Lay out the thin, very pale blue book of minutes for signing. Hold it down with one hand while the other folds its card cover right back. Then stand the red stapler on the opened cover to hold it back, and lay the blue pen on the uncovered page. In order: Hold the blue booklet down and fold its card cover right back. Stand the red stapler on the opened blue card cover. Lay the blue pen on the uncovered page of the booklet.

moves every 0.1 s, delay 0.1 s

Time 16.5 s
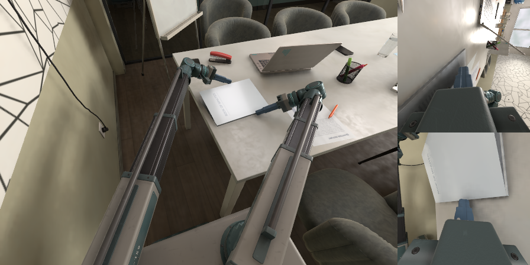C550 R568649408420559509560580507000e605612380 L541637455591540509534413535000e480612426

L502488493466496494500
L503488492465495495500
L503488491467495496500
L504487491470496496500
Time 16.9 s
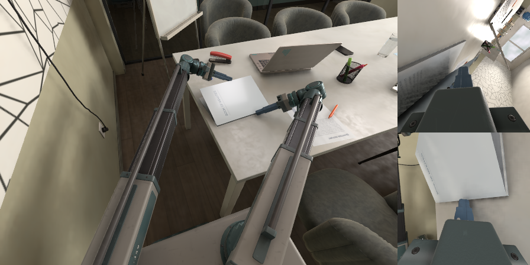C550 R569649408420559509560580507000e605612380 L541633453594534498525434571000e479612430

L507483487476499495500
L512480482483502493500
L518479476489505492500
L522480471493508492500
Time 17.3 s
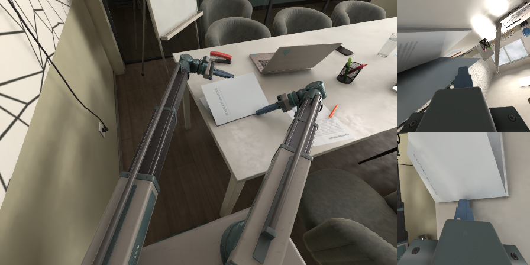C550 R569649407420559509560580507000e605612380 L543627450597524490518461590000e479612431

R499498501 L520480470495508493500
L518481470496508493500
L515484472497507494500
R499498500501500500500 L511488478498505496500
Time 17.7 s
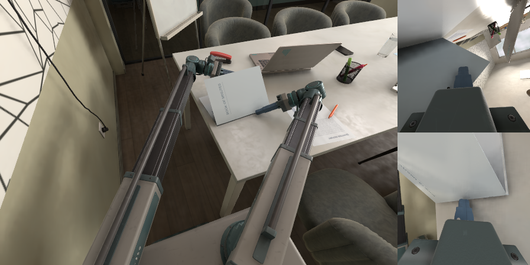C550 R568649408420559509559580507000e604612381 L552620438597512478525467591000e487612427

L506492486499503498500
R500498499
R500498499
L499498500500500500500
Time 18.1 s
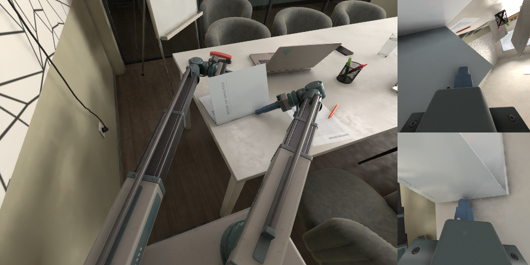C550 R568649408420559510559580508000e604612381 L556617432596508473528467590000e490612424

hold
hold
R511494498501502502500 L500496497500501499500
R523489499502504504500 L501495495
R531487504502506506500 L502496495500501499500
